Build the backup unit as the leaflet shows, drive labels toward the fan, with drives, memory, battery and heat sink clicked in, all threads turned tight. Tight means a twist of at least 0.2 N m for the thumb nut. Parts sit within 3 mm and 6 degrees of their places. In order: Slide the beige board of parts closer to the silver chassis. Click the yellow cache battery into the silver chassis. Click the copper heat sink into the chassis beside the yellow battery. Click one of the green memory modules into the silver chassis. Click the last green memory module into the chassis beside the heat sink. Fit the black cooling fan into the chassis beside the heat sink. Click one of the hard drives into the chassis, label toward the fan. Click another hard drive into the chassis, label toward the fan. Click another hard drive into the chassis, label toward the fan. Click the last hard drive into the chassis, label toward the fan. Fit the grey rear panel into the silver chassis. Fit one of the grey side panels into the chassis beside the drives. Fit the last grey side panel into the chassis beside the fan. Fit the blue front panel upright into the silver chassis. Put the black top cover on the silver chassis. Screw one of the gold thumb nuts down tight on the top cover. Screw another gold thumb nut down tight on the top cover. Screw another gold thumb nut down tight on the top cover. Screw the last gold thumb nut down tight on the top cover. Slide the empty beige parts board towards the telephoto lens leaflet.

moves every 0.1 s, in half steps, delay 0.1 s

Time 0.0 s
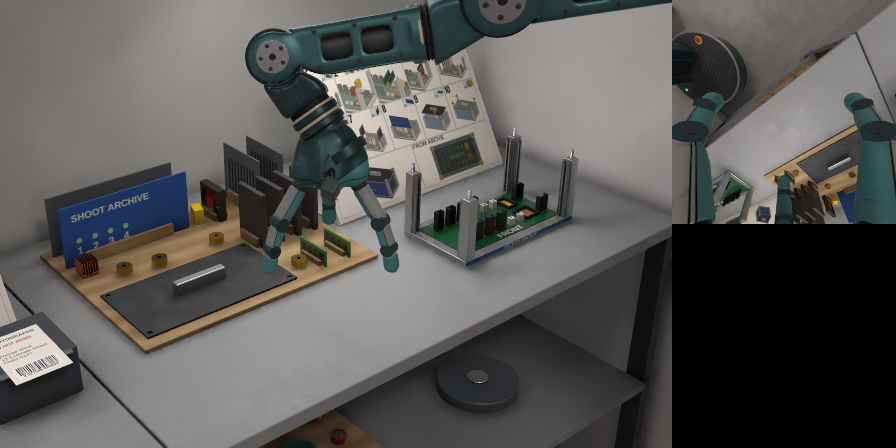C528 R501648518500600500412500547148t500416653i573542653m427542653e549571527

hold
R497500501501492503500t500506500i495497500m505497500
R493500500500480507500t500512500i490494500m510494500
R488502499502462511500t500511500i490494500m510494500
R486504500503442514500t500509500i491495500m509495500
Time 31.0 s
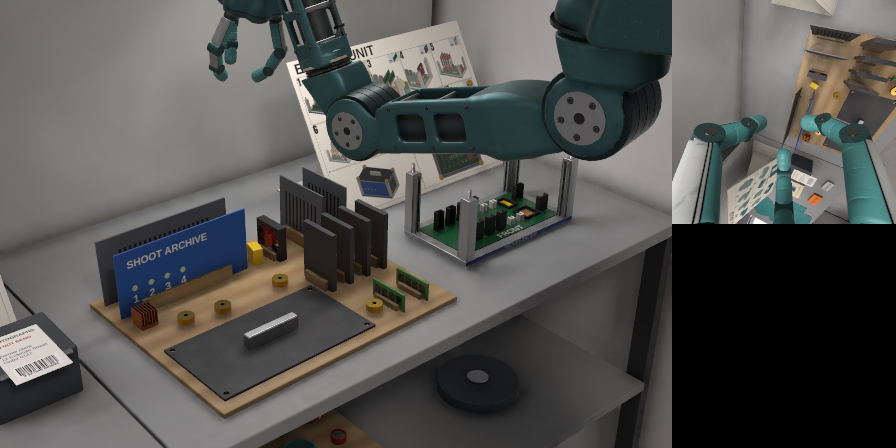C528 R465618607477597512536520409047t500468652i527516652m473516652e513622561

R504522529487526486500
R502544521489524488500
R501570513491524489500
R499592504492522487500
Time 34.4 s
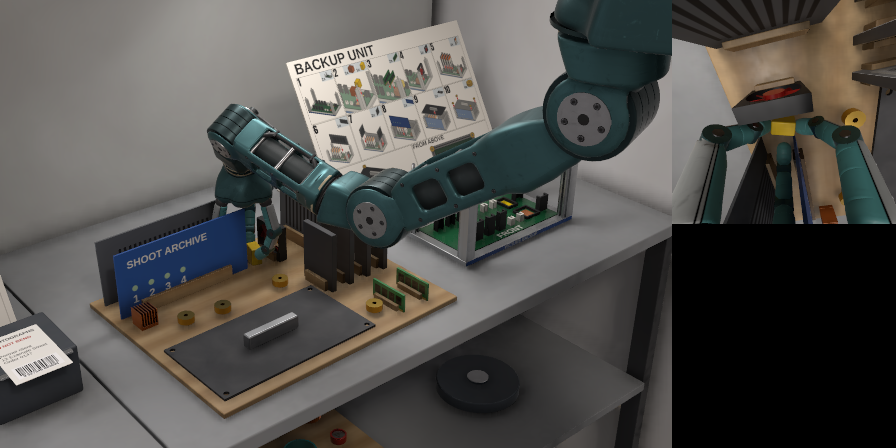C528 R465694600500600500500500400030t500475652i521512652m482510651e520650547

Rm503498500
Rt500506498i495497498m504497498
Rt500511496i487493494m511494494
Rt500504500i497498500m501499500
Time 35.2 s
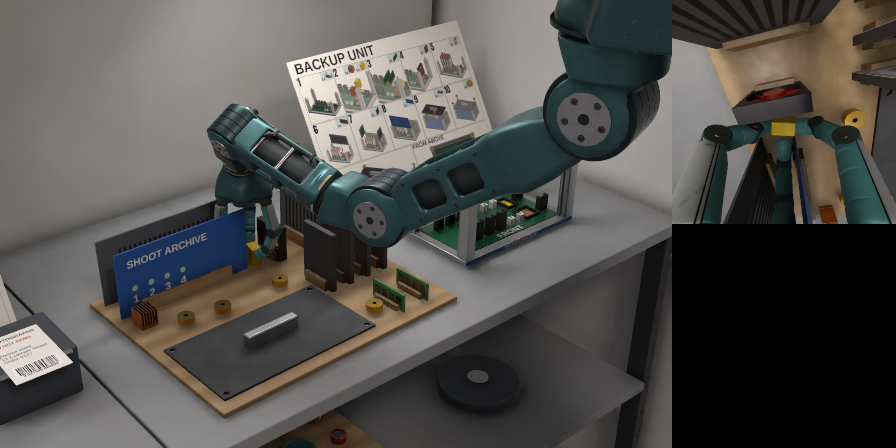C528 R465694600500600500500500400020t500476652i519511651m492505648e520650547

Rt500514494i482490491m508495495
Rm506497497
Rt500509497i488493495m500500501
hold
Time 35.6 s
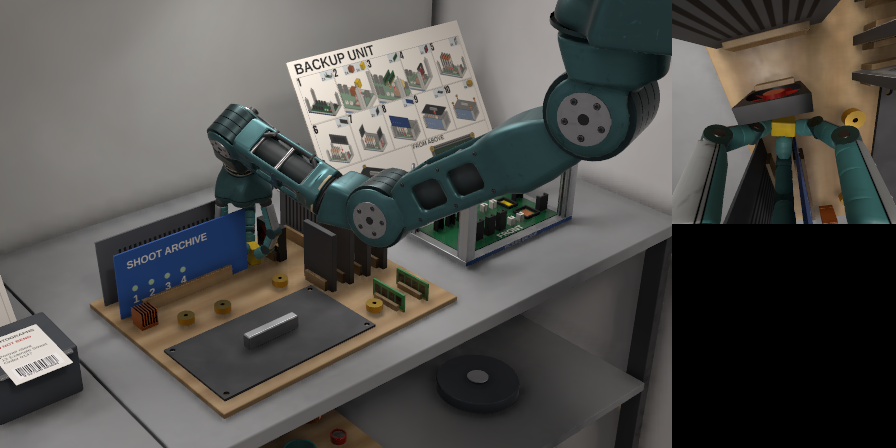C528 R465694600500600500500500400017t500477651i519511651m496502646e520650547

hold
Rm502499499
R500492500e502492501
R500478500e502478501
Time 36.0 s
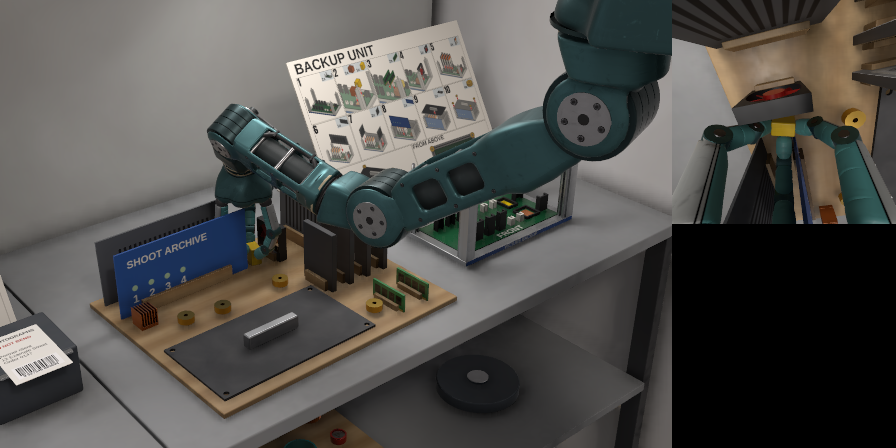C528 R465694600500600500500500400018t500476652i519511651m495503647e520650547

R500460500e500462500
R500446500e499454502
R500444500e499454502
R500452500e499456502
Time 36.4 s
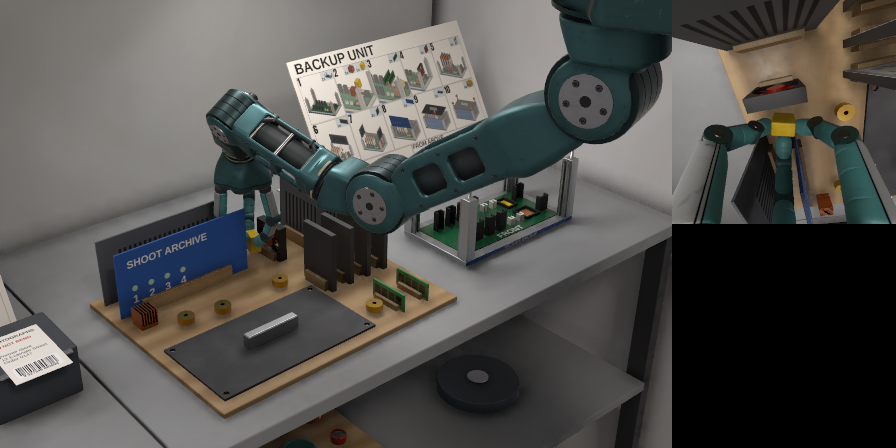C528 R465685600500600500500500400018t500476652i519511651m495503647e519641547

R500458500e502458501
R500458500t500510496i488492495e502458501
R500458500i489492495e502458501
R501460498i489492495e502458501
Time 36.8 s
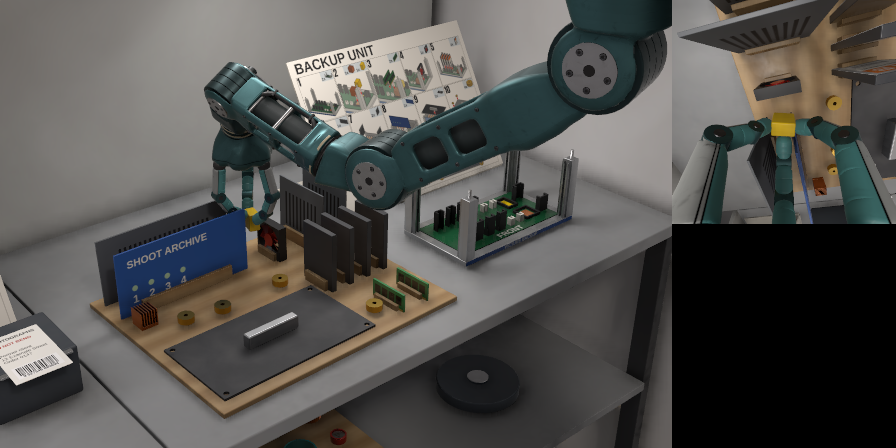C528 R465676600500600500500500400018t500476652i519511652m495503647e519633547

R500462500i489491494e503458499
R500470500i489491494e503460499
R500484500i489491494e503476499
Ri489491494
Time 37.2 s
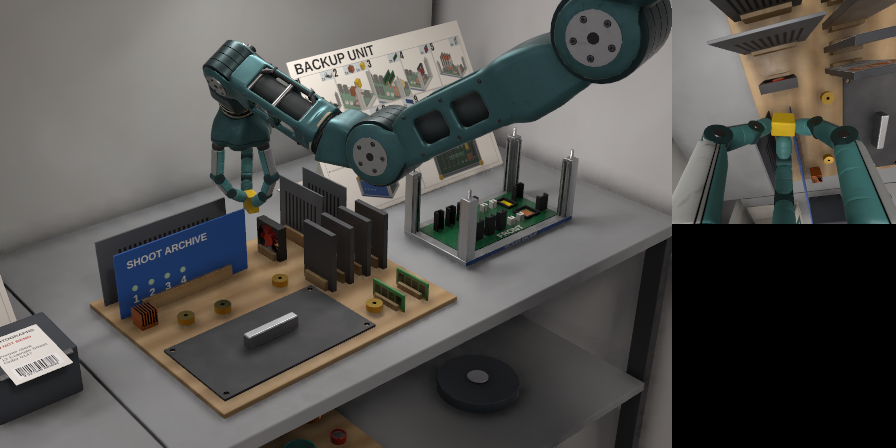C528 R465670600500600500500500400018t500476652i519511652m495503647e520626547

Ri489491494
Ri489491494
Ri489491494
R502496501t500511495i487490493m504498497
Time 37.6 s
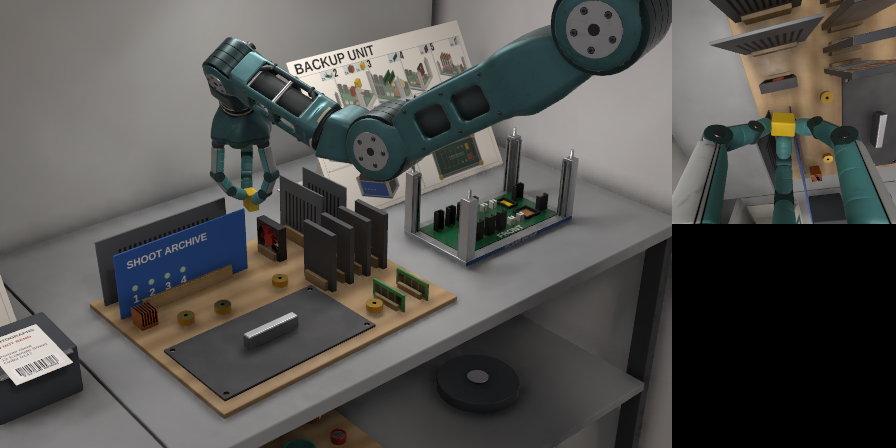C528 R465670600500600500500500400018t500476652i519511652m495503647e520625547

R503484502500504500500t500517492i480486488m511494493
R505472506500512500500t500518491i479485487m511494492
R513464516500532500500t500518492i479485487m510494493
R523466526500554500500i479485487
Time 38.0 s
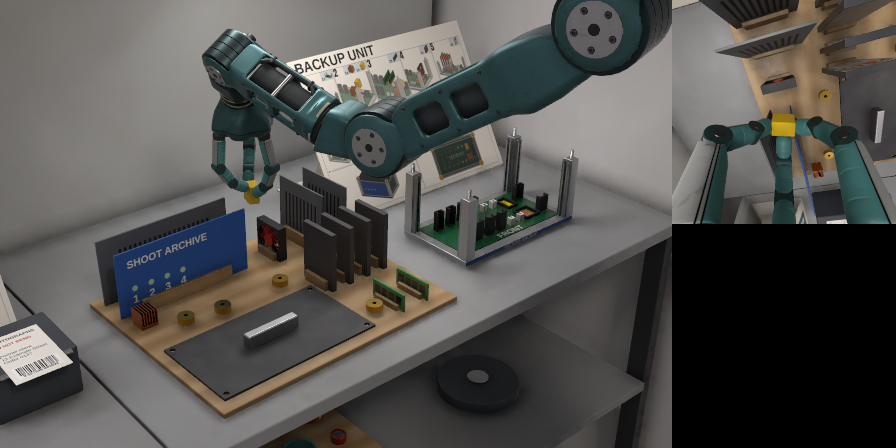C528 R466666601500600500494500400016t500477651i519511652m496502646e519624548

R533470533500572500500i479485487m509495494
R540476537500584500500t500520490i476483484m512493491
R542482541500588500500t500522489i474482482m515492489
R543486539498586499500t500525487i471480479m517490487
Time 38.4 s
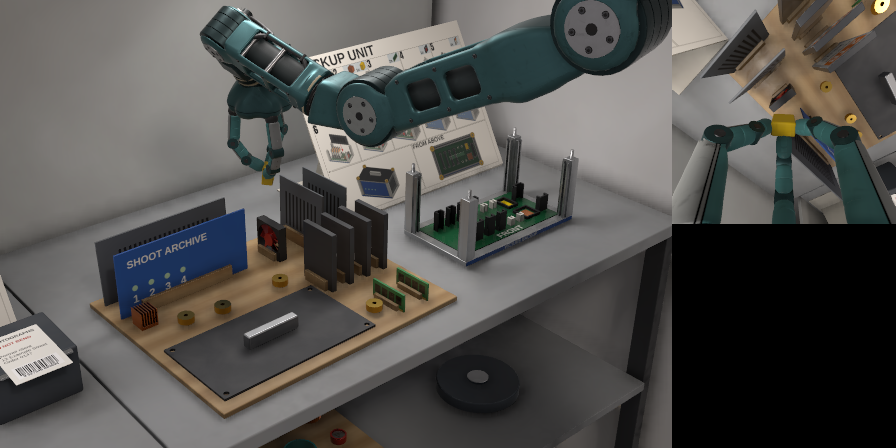C528 R474660609499600500438500421015t500477651i518511651m497502646e516612556

R542490534498578499500i471480479
R541492528500568500500i471480479
R535494527505556503500i471480479m516491488
R529496532509548508500t501523488i473481481m514492490
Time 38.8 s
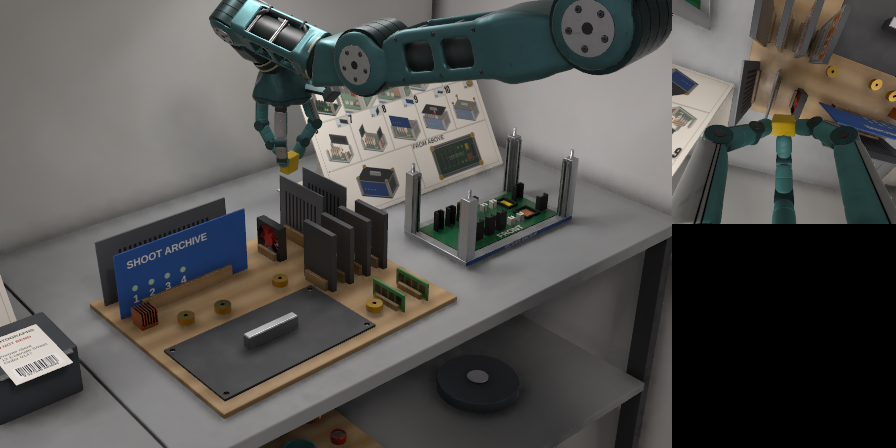C528 R481659615499600500410499456015t500477651i518511651m497501646e516602563

R525498549513552516500t501521490i476482484m511494492
R527500567517560524500t501517492i480484487m507496495
R531502575518572530500t501517492i480483487
R534504574516578533500t501518492i480483487
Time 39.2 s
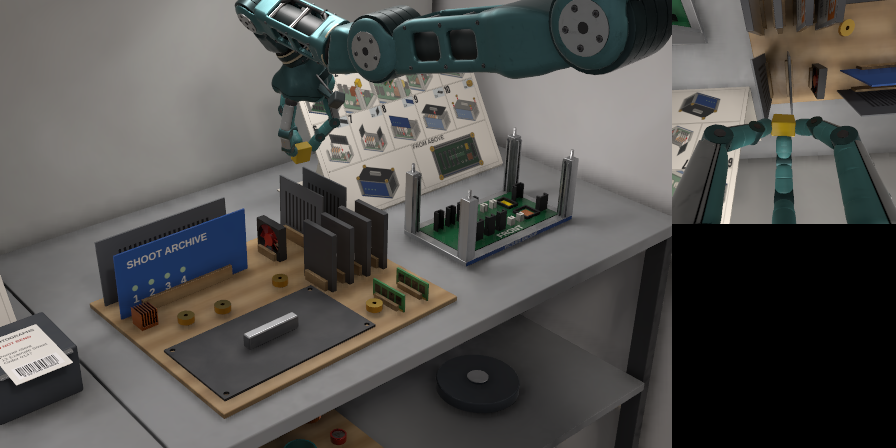C528 R486658626488598513401489493016t500477652i518511652m497502646e520599569

R536502568511582534500t501519491i479482485m510495493
R536502561506582533500t501518491i479483486m509495494
R536502549502584533500t501520490i477481484m511494492
R539504542498586530500t501523488i474480481m513493490
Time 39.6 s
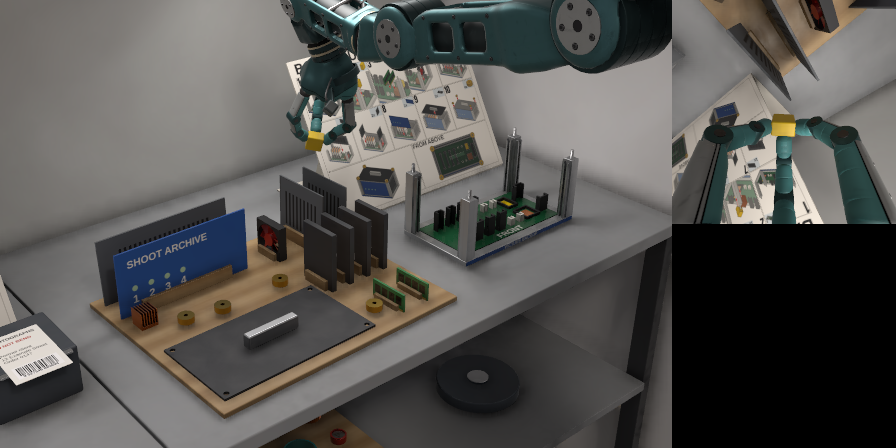C528 R493659640478593529418466546016t500477652i518511651m497502646e529598576

R543506532492586529500t501525486i472478478m516491487
R547504527487584525500t501525486i472478478m515491488
R552504519482584522500t501525487i471478478
R556504514479584520500t501525487i471478478m514492489
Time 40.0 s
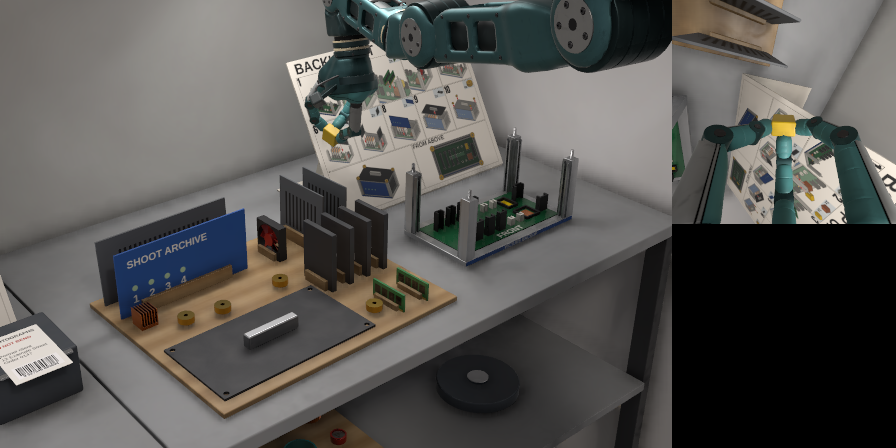C528 R502660646481591537466459585015t500477651i518511651m497502646e538599582

R563506507474584516500t501525487i471478478
R569508502469584513500t501525487i471478478
R577508494467584509500t501525487i471478478
R582508491464582507500t501525487i471478478m514492490
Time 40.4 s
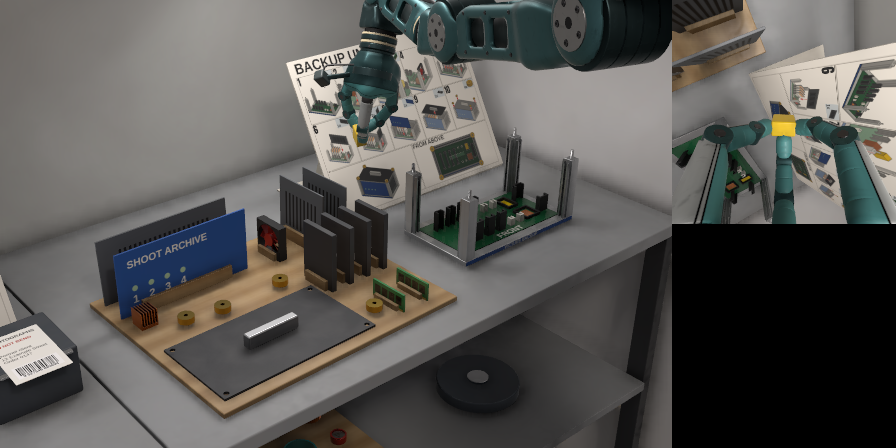C528 R515662647491596527525476594015t500477651i518511651m497502646e547600586

R583508485464574502500t501525486i471478477
R581506485467568499500t501525486i471478477
R567510488475556497500t501523488i473478480m512494492
R553510497482548498500t501518491i480482485m505498497
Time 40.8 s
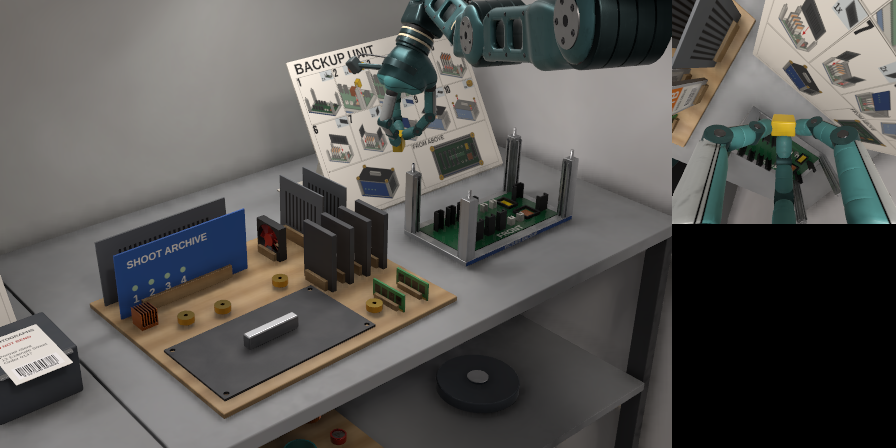C528 R532663644499600506569496572015t500477651i518511651m497502646e558602589

R546512507491552499500t501518491i480481485
R547510513497562501500t501518491i479481485
R553514515500574500500t501520491i478481484m507496496
R560516515500584500500t501522489i475479481m510495493
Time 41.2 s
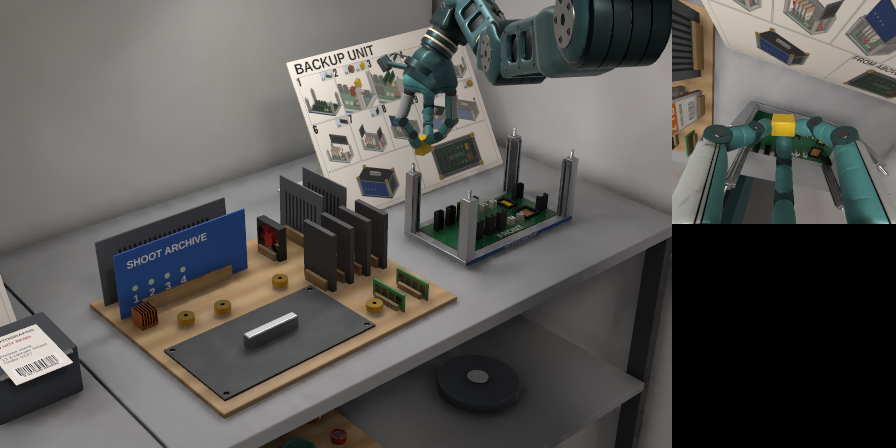C528 R543666646500600500594500533016t500477651i518511651m496502647e568612586

R566518514500590500500t501525487i472478478m513493491
R565520511500590500500t501526486i471477477m514492490
R564522510500590500500t501526486i471477477
R562524509500590500500t501526486i471477477m513493491
